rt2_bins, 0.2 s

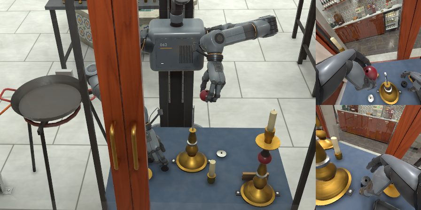R 668 -72 76, -2 45 -89, 100 5 0, 62, tips 17 7 124, 27 86 125, 6 85 124, -13 40 66. L 620 105 372, 11 -29 -95, -94 -35 0, 47, tips 17 -13 124, 26 -76 125, 6 -76 125, -13 -42 57. Base. Camera 1890 -47 1314, -79 -3 -61, -1 100 -3

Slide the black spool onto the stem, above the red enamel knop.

0 131 125 122 130 127 133 91 128 128 128 128 128 128 128 128 128 128 128 128 128 121 131 128 128 128 171 128 128 128 128 128 128 128 128 128 128 128 128 128 128 128
